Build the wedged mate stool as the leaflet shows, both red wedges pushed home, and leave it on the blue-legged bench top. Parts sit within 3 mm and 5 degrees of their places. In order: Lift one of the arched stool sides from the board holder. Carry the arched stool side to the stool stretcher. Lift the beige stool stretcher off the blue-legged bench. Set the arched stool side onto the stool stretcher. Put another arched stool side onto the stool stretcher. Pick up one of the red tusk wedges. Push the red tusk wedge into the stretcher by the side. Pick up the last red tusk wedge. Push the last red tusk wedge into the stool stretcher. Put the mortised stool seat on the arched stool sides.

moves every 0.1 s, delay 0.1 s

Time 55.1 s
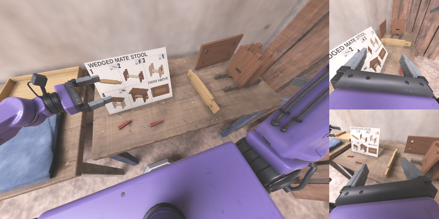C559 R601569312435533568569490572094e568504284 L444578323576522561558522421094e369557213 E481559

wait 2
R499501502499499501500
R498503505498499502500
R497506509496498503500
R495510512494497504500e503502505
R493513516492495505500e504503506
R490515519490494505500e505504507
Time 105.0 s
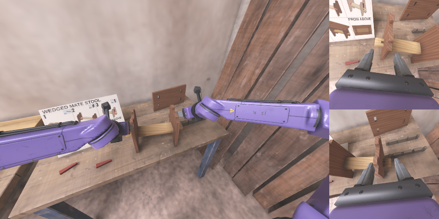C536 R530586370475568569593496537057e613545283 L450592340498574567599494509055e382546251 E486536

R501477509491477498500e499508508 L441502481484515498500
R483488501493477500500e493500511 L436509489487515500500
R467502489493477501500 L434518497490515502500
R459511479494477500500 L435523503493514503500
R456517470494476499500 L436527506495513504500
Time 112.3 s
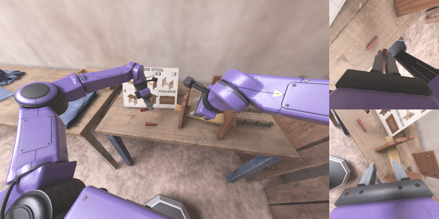C546 R529578330494580560536446576047e596517245 L484610363527593474547464419014e412553316 E516546

R464488497510489484500 L553463474486492503500
R464489497510488484500e465486504 L554463474486492503500
R464490498509488484500e467491508 L554463474486491503500
R465493500509489484500e472496513 L552465475486492502500
R472500507507491488500e476500516 L545469478488493502500
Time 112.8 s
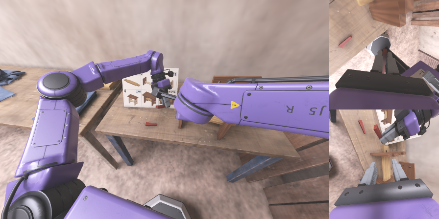C546 R514574329501572569511431572044e583511246 L505596352527588460557452433014e426548319 E516546

R481508513505494492497e480503516 L536475482490494501500
R491509512503497496500e488503511 L522485489494496501500
R497506507e494502506
hold
hold
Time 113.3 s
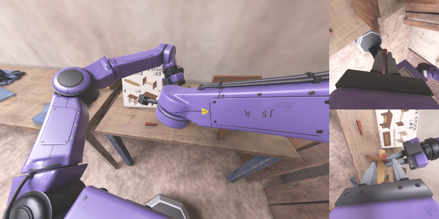C546 R508576333503567574499426567044e575512251 L517587346528583452562446443014e437546320 E516546

hold
hold
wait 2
R500504506
R501509512501501500500
R501513516
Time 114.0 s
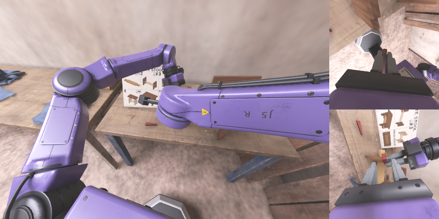C546 R508576333503567574499426567041e575512252 L517588347528583452562446443014e437546320 E516546

R501514516
R500513514
R501511512
R500507508
hold
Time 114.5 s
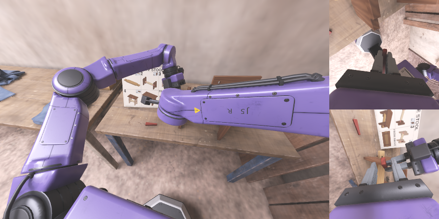C546 R508582340503567574499426567041e572514257 L517588347528583452562446443014e437546320 E516546

hold
R500500500501500500460
R500499499501500500460
R500499500500500500460
R500499500500500500487
